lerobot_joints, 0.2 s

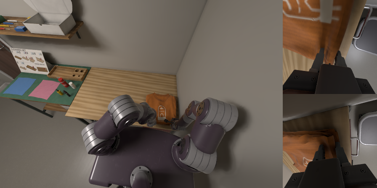R joints 15 47 92 48 164 29 -88, 333 -229 869, 37 4 -93, -93 2 -37, 33. L joints -49 54 82 36 -107 17 64, 331 -24 868, 36 2 -93, -93 1 -36, 33. Torso joints 962. Base. Camera 11 8 1824, 53 8 -85, 15 -99 0
{"right_j1.pos": 14.6, "right_j2.pos": 47.5, "right_j3.pos": 91.7, "right_j4.pos": 48.0, "right_j5.pos": 163.7, "right_j6.pos": 28.9, "right_j7.pos": -88.2, "right_grip.pos": 35, "left_j1.pos": -48.8, "left_j2.pos": 54.2, "left_j3.pos": 81.8, "left_j4.pos": 35.6, "left_j5.pos": -106.6, "left_j6.pos": 17.3, "left_j7.pos": 63.8, "left_grip.pos": 35, "t1.pos": 962.3, "forward.pos": 0.0, "left.pos": 0.0, "turn_left.pos": 0.0}

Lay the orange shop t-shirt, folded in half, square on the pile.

{"right_j1.pos": 14.7, "right_j2.pos": 46.5, "right_j3.pos": 91.3, "right_j4.pos": 49.3, "right_j5.pos": 163.0, "right_j6.pos": 26.7, "right_j7.pos": -87.5, "right_grip.pos": 45, "left_j1.pos": -48.8, "left_j2.pos": 53.2, "left_j3.pos": 81.8, "left_j4.pos": 37.1, "left_j5.pos": -106.0, "left_j6.pos": 15.9, "left_j7.pos": 63.3, "left_grip.pos": 44, "t1.pos": 962.3, "forward.pos": 0.0, "left.pos": -0.1, "turn_left.pos": 0.0}
